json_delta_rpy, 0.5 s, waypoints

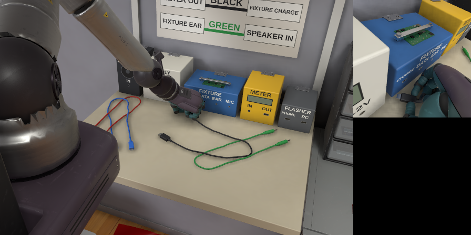R 624 -92 -4, 36 12 -93, 33 -94 1, 4, tips 18 33 106, 18 60 108, 6 43 74, -10 40 66, -21 39 59. Base. Camera -256 -306 579, 80 23 -55, 28 -96 1

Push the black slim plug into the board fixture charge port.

{"arm": {"position": {"x": -0.4, "y": 0.0, "z": -1.7}, "rotation": {"roll": 0.1, "pitch": 0.1, "yaw": -0.1}, "grip": 0.00, "thumb": {"thumb_x": 1.0, "thumb_y": 13.8, "thumb_z": -8.0}, "index": {"index_x": 3.2, "index_y": -14.9, "index_z": -9.0}, "middle": {"middle_x": 0.0, "middle_y": 0.0, "middle_z": -3.0}, "ring": {"ring_x": 0.0, "ring_y": 0.0, "ring_z": -3.0}, "little": {"little_x": 1.0, "little_y": 0.0, "little_z": -3.0}}}
